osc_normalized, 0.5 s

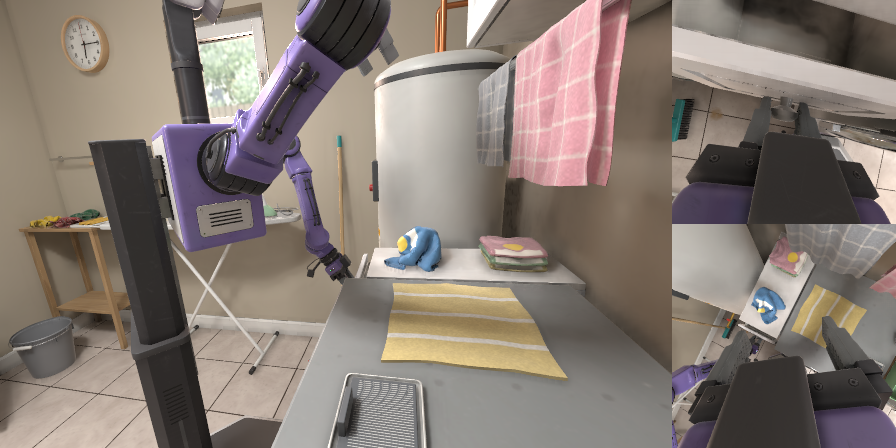R 392 -252 1390, 56 -10 -82, -18 -98 0, 94. L 456 -30 746, 41 -38 -83, -69 -72 0, 33. Base. Camera -96 -803 1222, 52 81 -25, 83 -55 -6

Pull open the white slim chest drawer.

[0.000, 0.000, 0.000, 0.000, 0.000, 0.000, -1.00, -0.252, 0.243, 0.001, 0.079, 0.084, -0.011, 0.42, 0.000, 0.000, 0.000]
